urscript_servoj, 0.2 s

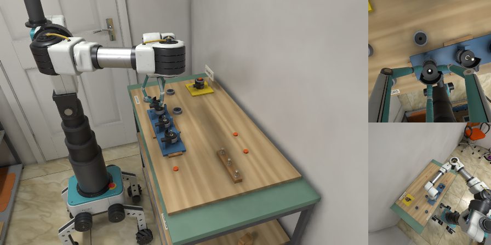R joints 94 30 -101 113 -94 80 38, 399 -20 107, 0 0 -100, -71 -70 0, 41, tips 0 -26 199, 23 14 199, -24 14 199. Torso joints 336. Base. Camera 211 -1129 782, 22 78 -59, 96 -30 -3
servoj([1.6408, 0.5265, -1.7709, 1.9651, -1.6337, 1.3917, 0.6681])
rq_move(195)
set_thumb([0.000, -0.026, 0.199])
set_index([0.023, 0.014, 0.199])
set_middle([-0.024, 0.014, 0.199])
set_torso([0.336])
set_base([0.000, 0.000, 0.0000])

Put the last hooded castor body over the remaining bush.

servoj([1.6301, 0.5249, -1.7776, 1.9630, -1.6463, 1.3836, 0.6701])
rq_move(216)
set_thumb([0.000, -0.012, 0.195])
set_index([0.002, 0.002, 0.192])
set_middle([-0.003, 0.002, 0.192])
